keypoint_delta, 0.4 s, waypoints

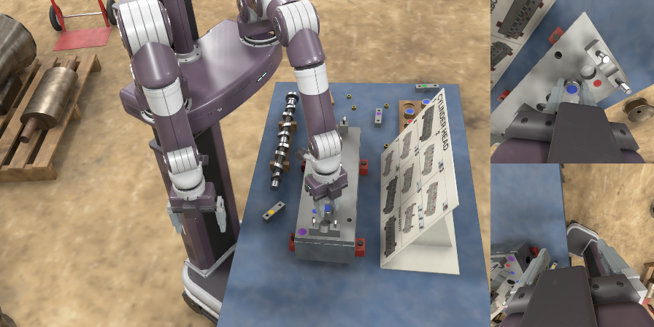R -221 966 802, 0 100 -1, -100 0 6, 94. L 84 1058 905, 1 100 0, -89 1 -45, 32. Base. Camera 1196, -8 69 72, 99 12 0

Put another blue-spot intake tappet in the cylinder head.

R500500500500500500500500500 L500505500509500504489500494 B500500500
